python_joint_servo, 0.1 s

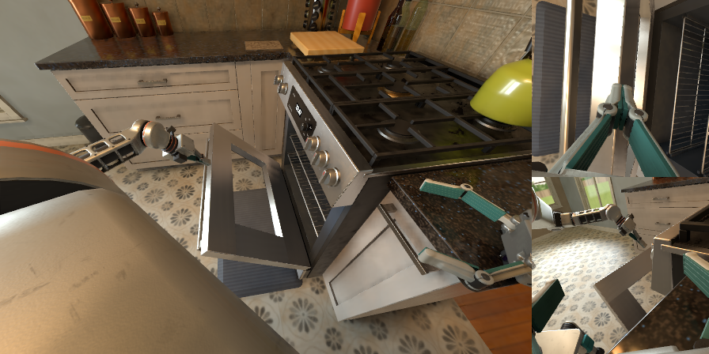R joints 50 41 -26 116 -82 75 -72, 503 -73 948, -10 98 -14, 99 10 -1, 144. L joints -12 61 25 104 -126 64 24, 538 607 669, 56 -12 -82, 54 -70 47, 0. Torso joints 153. Camera 207 48 1230, 54 39 -74, 59 -81 0
right.servo_j([0.877, 0.708, -0.454, 2.025, -1.425, 1.312, -1.260])
right.gripper.move(0.144)
left.servo_j([-0.203, 1.060, 0.445, 1.823, -2.199, 1.116, 0.414])
left.gripper.move(0.000)
torso.move(0.153)

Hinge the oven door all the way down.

right.servo_j([0.816, 0.687, -0.424, 2.006, -1.378, 1.299, -1.309])
left.servo_j([0.014, 1.213, 0.144, 1.887, -2.425, 1.191, 0.654])
torso.move(0.152)
